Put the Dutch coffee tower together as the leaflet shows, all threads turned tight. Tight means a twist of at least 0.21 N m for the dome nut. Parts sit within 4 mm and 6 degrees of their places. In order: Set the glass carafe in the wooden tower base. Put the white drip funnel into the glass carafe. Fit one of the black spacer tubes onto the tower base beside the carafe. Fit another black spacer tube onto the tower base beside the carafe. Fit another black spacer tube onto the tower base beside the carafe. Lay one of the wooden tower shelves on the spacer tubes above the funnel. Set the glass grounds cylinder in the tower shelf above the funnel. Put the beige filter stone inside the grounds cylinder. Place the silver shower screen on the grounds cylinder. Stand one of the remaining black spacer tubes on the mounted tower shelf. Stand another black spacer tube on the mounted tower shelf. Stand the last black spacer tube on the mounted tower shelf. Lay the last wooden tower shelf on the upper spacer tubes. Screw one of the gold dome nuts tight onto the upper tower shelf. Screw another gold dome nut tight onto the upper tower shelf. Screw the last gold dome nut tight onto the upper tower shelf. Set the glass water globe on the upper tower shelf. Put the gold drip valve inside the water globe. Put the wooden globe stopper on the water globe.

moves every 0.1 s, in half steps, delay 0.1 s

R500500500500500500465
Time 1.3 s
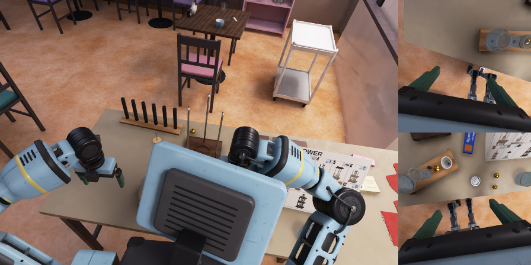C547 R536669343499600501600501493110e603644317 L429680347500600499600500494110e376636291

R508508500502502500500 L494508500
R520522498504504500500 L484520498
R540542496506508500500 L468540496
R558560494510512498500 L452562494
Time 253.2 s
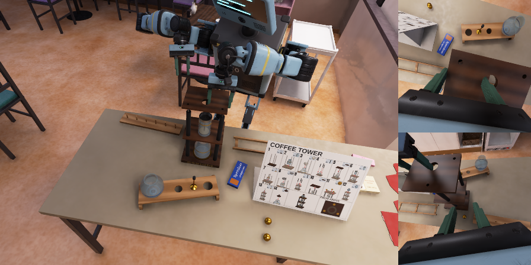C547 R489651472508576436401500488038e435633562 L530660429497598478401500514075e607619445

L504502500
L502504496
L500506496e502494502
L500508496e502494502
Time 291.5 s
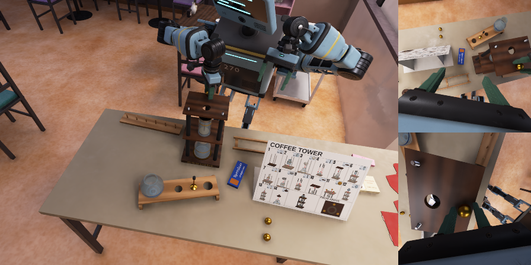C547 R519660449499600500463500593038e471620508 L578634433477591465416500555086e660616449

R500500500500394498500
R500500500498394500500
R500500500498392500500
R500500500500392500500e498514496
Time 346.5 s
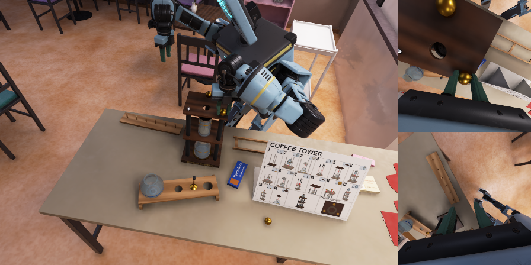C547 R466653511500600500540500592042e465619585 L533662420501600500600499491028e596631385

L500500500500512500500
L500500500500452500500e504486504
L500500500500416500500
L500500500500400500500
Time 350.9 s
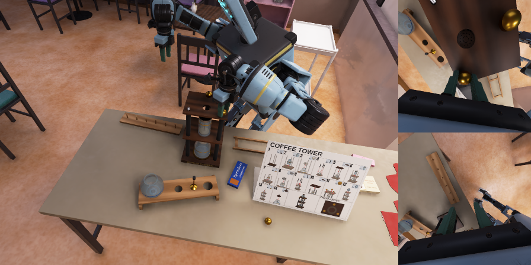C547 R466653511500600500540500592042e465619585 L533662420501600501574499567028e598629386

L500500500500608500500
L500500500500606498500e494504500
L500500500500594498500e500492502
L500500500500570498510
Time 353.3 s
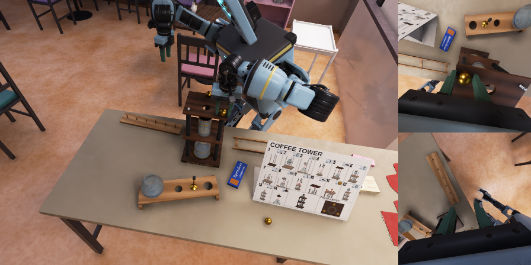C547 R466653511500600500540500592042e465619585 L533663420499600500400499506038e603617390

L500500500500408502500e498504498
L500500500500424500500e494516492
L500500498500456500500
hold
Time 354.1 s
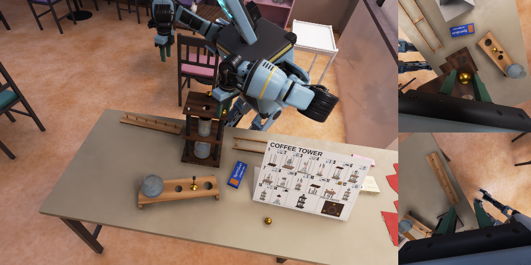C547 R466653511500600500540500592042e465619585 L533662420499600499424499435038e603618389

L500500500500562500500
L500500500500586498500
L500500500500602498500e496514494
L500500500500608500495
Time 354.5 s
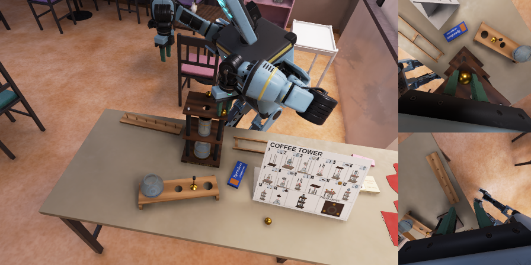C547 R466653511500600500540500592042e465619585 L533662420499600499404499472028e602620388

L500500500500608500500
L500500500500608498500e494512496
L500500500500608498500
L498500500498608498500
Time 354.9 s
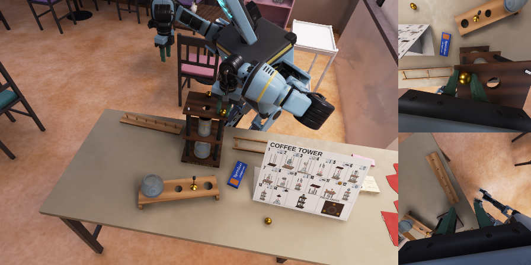C547 R466653511500600500540500592042e465619585 L533662420499600501414499552028e601623387

L498500500498608498500e492512496
L498500500500608498500
L500500500500610498500e494512496
L500500500498610500500
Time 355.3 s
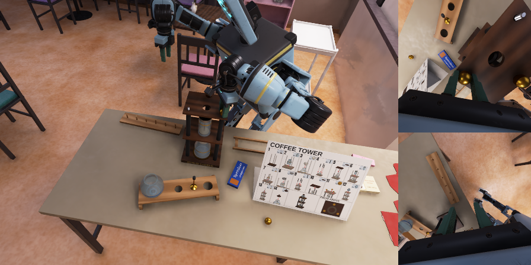C547 R466653511500600500540500592042e465619585 L533662420500600501480499598028e599627386

L498500500498608500500
L498500500498608500500e492510498
L498500500500608500500
L500500500498608498500
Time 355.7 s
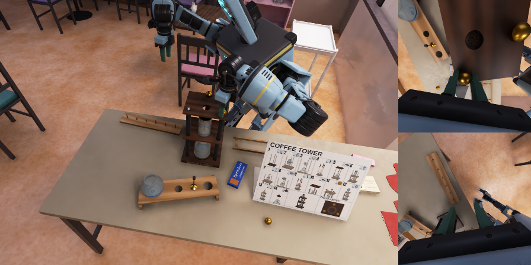C547 R466653511500600500540500592042e465619585 L533663420500600501559499581028e598630385

L500500500498608498500e492510498
L500500500500608500500
L500502500500606498500e498506498
L500502500500594498500e502492502
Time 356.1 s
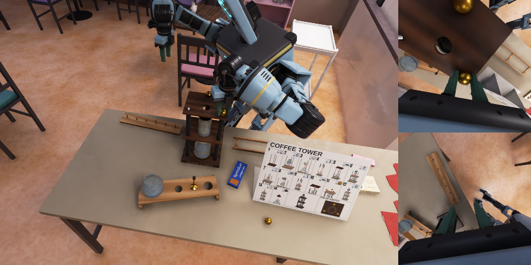C547 R466653511500600500540500592042e465619585 L533663420501600500599499511028e596632385

L500502500500570498510e504484504
L500502500500512498500
L500500500500452500500
L500500500500416500500e504486504
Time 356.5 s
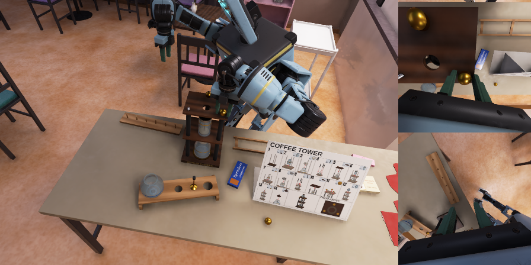C547 R466653511500600500540500592042e465619585 L533663420501600500594499467038e597631385

L500500502500398500500
L500498502500392502500
L500500500500392502500e510484504
L500500500500392500500
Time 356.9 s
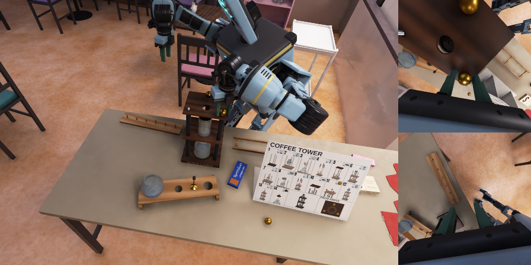C547 R466653511500600500540500592042e465619585 L533663421501600500593499538038e598628386

L500500500500394500500
L500500500502392502500e510486504
L500500500502392502500
L500500500500392502500
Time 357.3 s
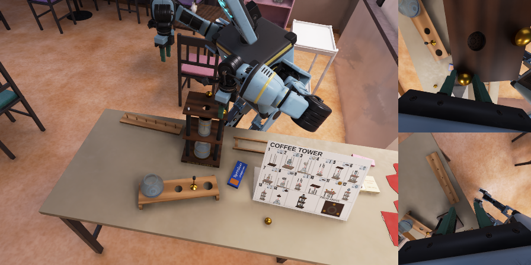C547 R466653511500600500540500592042e465619585 L533663420500600501535499594038e600625387

L500500500500392500500e506484506
L500500500500392500500
L500498500500392502500
L500500500500392502500e508484506
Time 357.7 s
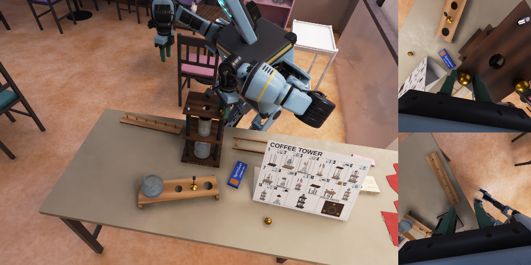C547 R466653511500600500540500592042e465619585 L533663420500600501455499589038e601622388

L500500500502392502500
L500500500500392502500
L500500498500392500500e506480508
L500500500500392502500
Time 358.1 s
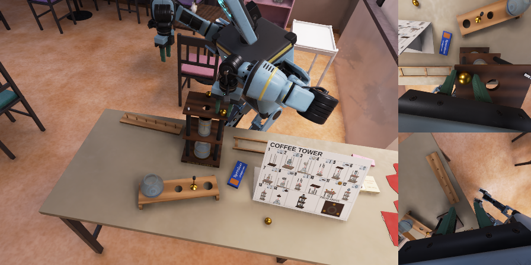C547 R466653511500600500540500592042e465619585 L533663420499600500404499527038e603619389

L500498500500394502500
L500500500500406502500e498502500
L500500500500424502500
L500502500502458500500
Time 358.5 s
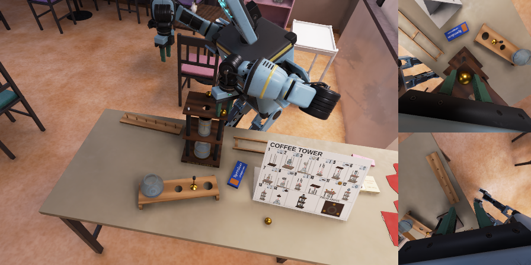C547 R466653511500600500540500592042e465619585 L533663420499600499413499451038e603616390

L500500500500486500500
L500500500
hold
L500500500500506500487
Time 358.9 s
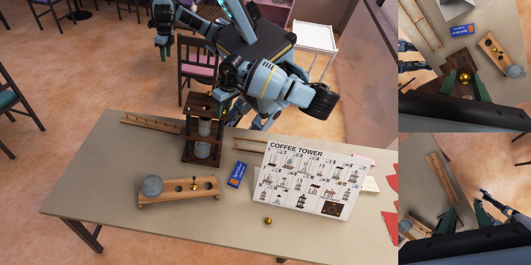C547 R466653511500600500540500592042e465619585 L533663420499600499424499435038e603616390

L500500500500532500500
L500500500500562498500
L500500500500586498500e490528488
L500500500500602500500
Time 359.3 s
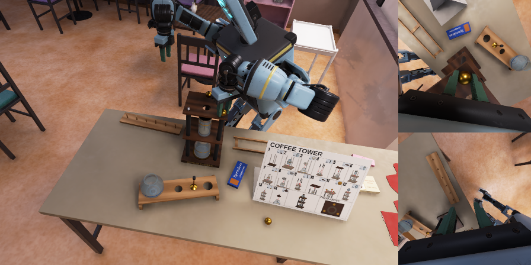C547 R466653511500600500540500592042e465619585 L533663420500600499411499455028e603617390

L500500500500608500495
L500500500500608498500
L500500500500606498500e494512496
L500500500500604498500e498500500
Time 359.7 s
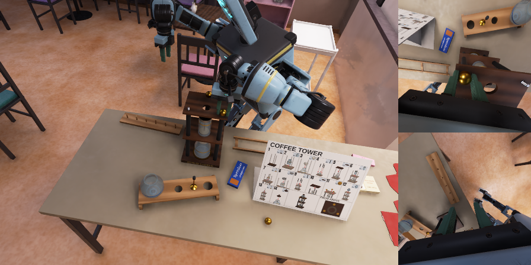C547 R466653511500600500540500592042e465619585 L533663420499600500406499533028e601624387

L500500500500604498500
L500500500500608498500e494508498
L500500500498608498500
L500500500498608500500
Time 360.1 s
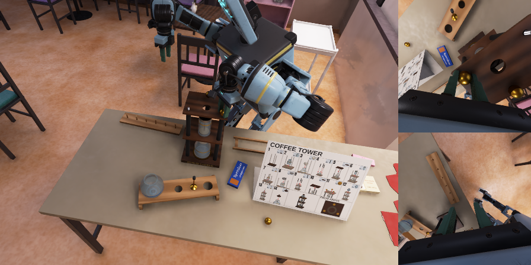C547 R466653511500600500540500592042e465619585 L533663420499600501458499591028e601625387

L500500500498608500500e492510498
L500500500498608498500
L500500500498608498500
L500500500500608500500e492512498
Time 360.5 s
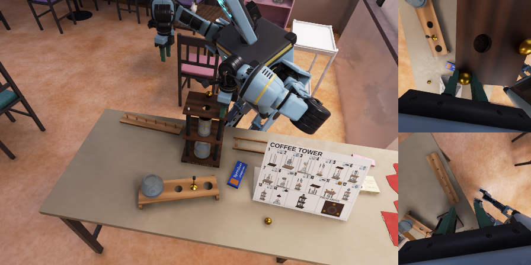C547 R466653511500600500540500592042e465619585 L533663420500600501539499592028e599628386

L500500502500608500500
L500500500500608498500
L500500500500608498500e492510498
L500500500500606498500
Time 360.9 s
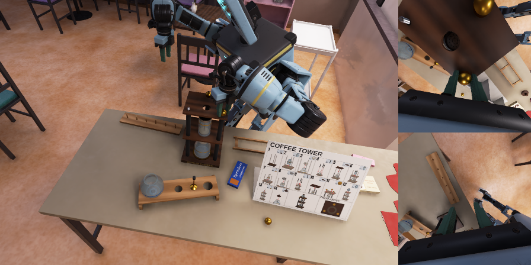C547 R466653511500600500540500592042e465619585 L533663420501600501594499533028e597631385

L500500500498596498500e498494502
L500500500498576498510e508480504
L500500502500518500500
L500500502500458500500
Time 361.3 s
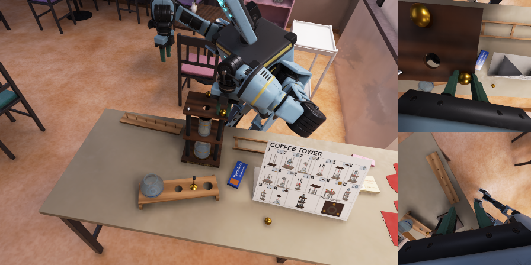C547 R466653511500600500540500592042e465619585 L533663420501600500593499464035e597630385

L500500500500418500500e506488502
L500500500500398500500
L500500500500392502500e510484504
L500500500500392502500
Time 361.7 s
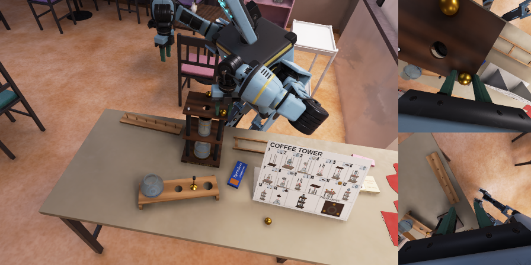C547 R466653511500600500540500592042e465619585 L533663420501600500599499516038e598628386

L500500500502392502500
L500500500502392502500e508486504
L500500500500392500500
L500500500500392500500
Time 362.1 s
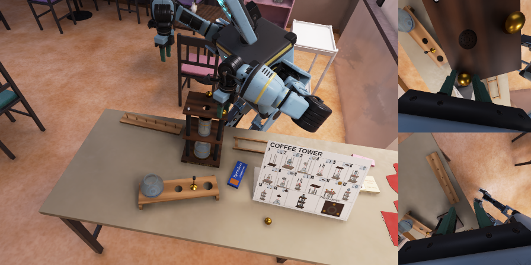C547 R466653511500600500540500592042e465619585 L533663420500600501555499583038e600625387

L500500500500392502500e508484506
L500500500500392502500
L500500500502392502500
L500500500502392502500e508484506
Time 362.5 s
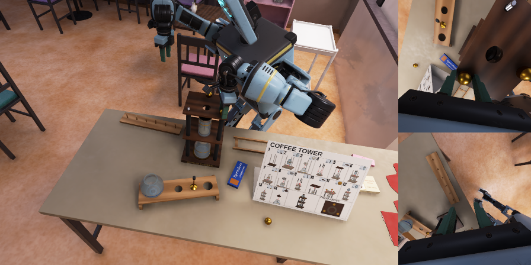C547 R466653511500600500540500592042e465619585 L533663420500600500476499597038e602622388

L500500500500392500500
L498498500500392500500
L500500500500392502500e506480510
L500500500500392502500
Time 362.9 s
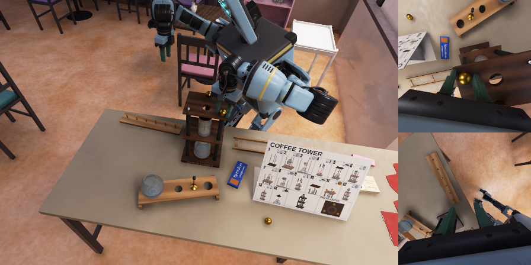C547 R466653511500600500540500592042e465619585 L533663420500600500412500548038e602619389

L500498500500392502500
L500500500500394502500
L500502500500406502500e498504498
L500500500500422502500e494518492
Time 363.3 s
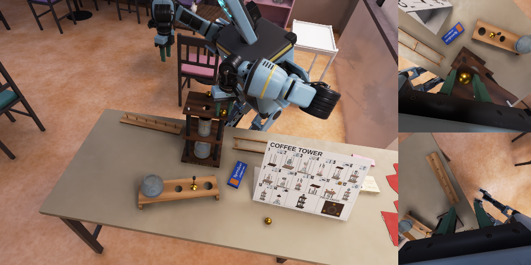C547 R466653511500600500540500592042e465619585 L533663420499600499405499468038e604615391

L500500498502452500500
hold
L500498500500498500500
hold
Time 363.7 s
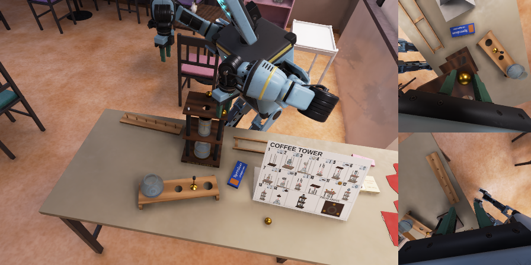C547 R466653511500600500540500592042e465619585 L533663420500600500424500435038e603617390

L500500500500504500480
L500502500500526500500
L500500500500550500500
L500500500500572500500
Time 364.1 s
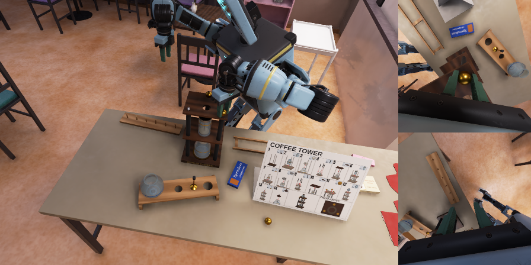C547 R466653511500600500540500592042e465619585 L533663420500600499419499442028e603618389

L500500500500586500500
L500500500500592500500e496510496
L500500500498594498500
L500500500498594498500
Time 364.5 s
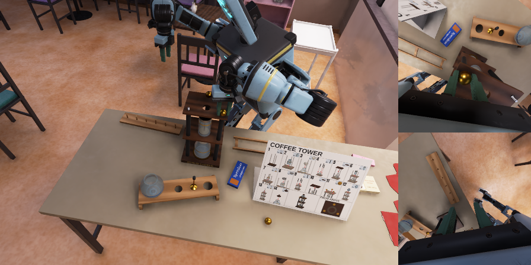C547 R466653511500600500540500592042e465619585 L533663420499600500400499499028e602621388

L500500500500594498500
L500500500500594498500e498510496
L500500500500592498500
L500500500500582498500
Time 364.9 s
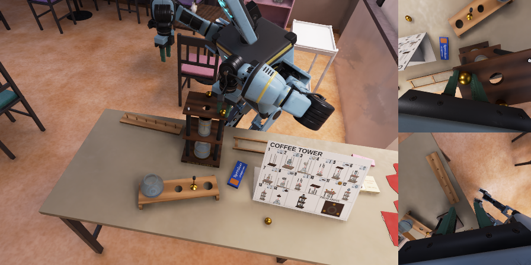C547 R466653511500600500540500592042e465619585 L533663420499600501424499566028e601624387

L500500500498568498500
L500500500498540500500
L500500500498514500500
hold
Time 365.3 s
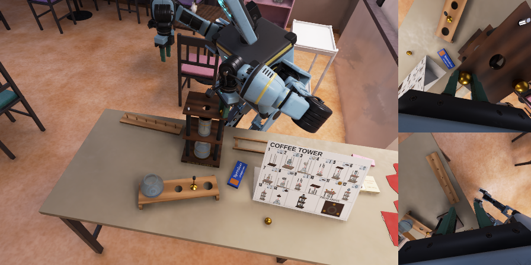C547 R466653511500600500540500592042e465619585 L533663420499600501464499593028e600626386

hold
L500500500500528500500e500496502
L500500500498558498500
L500500500498578498500
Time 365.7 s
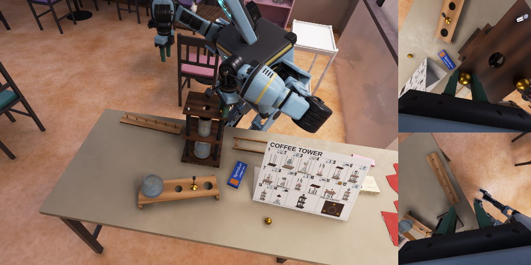C547 R466653511500600500540500592042e465619585 L533663420499600501472498596028e600626386

L500500500500588500500
L500500500500584500500e496508498
L500500500500570500500
L500500500500540500500
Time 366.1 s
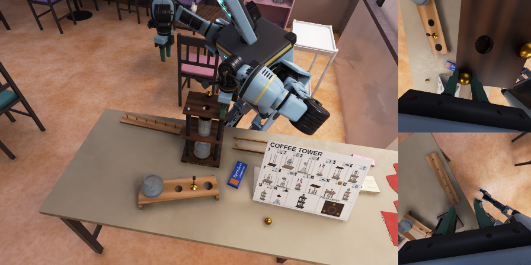C547 R466653511500600500540500592042e465619585 L533663420500600501532499595028e599628386

hold
hold
L500500500500504500514
hold
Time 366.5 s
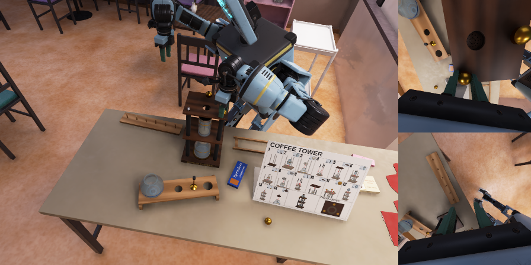C547 R466653511500600500540500592042e465619585 L533663420500600501547499589028e599629386

hold
hold
L500498500
L500488500
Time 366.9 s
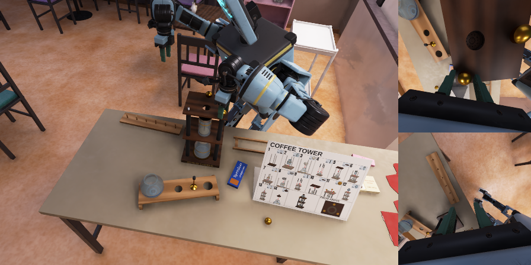C547 R466653511500600500540500592042e465619585 L533663420500600501548499588042e599629386

L500474502
L500456510500496502500
L502444520502492504500
L502444536504486510500
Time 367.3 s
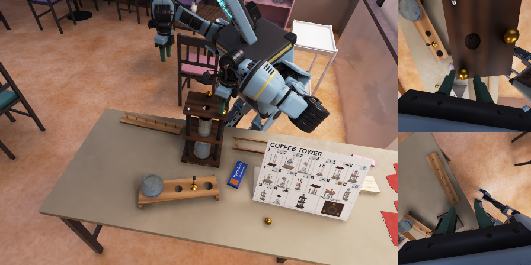C547 R466653511500600500540500592042e465619585 L533656422499600502546499589042e598626386

L504456548506480514500e508470510
L510474542506478516500
L518494522506480516506
L526514492504482512500
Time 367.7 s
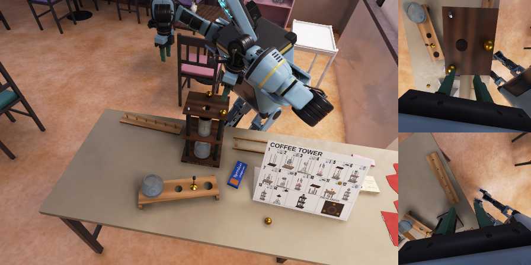C547 R466653511500600500540500592042e465619585 L535648431488599504533500594042e599621388

L532532466502486510500
L536548448502490508500
L540558436502492508500
L542562430502492508500
